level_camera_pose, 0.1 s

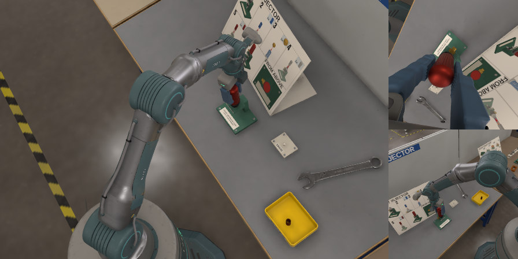R -93 1512 828, -1 100 0, 58 0 81, 39. Base. Camera 1680, -14 90 41, 99 16 0
R477878457499600500558500581039 B500500500

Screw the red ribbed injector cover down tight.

R478878455500600501589500546000
